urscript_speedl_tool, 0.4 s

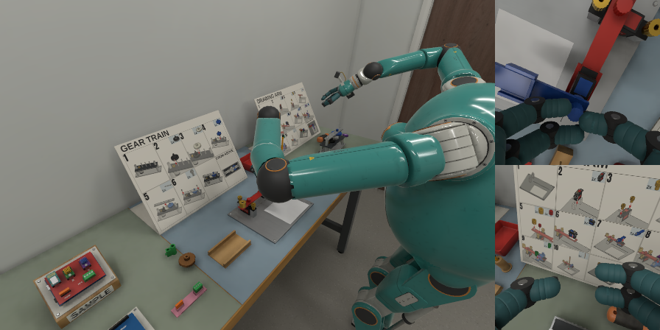R 341 354 1149, -73 63 27, 33 -1 94, 30, tips 0 -24 129, 12 23 131, -12 23 131. L 62 505 740, 0 100 0, -94 0 34, 0, tips 0 10 129, 12 -13 131, -12 -1 126. Base. Camera 589, -1 51 86, 100 2 0

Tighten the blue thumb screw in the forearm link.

speedl(in_tool([0.000, 0.000, 0.000, 0.00, 0.00, 0.00]), a=5) # right
rq_move(195) # right
set_thumb([0.000, 0.000, 0.000]) # right
set_index([0.000, 0.000, 0.000]) # right
set_middle([0.000, 0.000, 0.000]) # right
speedl(in_tool([0.005, -0.009, 0.002, -0.01, -0.01, 2.08]), a=5) # left
rq_move(255) # left
set_thumb([0.000, -0.003, -0.002]) # left
set_index([0.000, 0.000, 0.000]) # left
set_middle([0.000, 0.000, 0.000]) # left
set_base([0.000, 0.000, 0.000])
